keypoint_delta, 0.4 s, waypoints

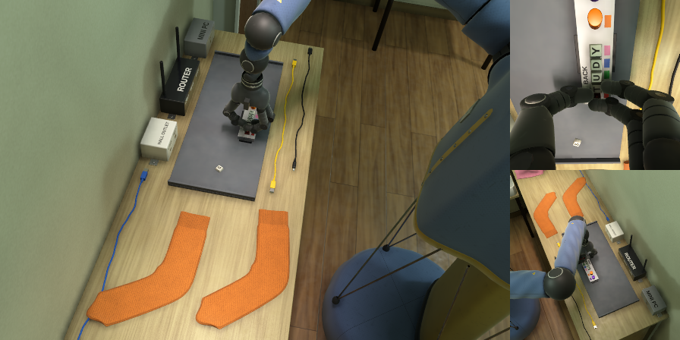R 62 1060 998, 0 100 1, 97 0 -26, 0, tips 0 -14 157, 15 18 158, -15 0 155. Camera 1098, 6 79 62, 100 -8 0

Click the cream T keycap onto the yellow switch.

R502498500494500500504500497t500497500i500502500m500503500
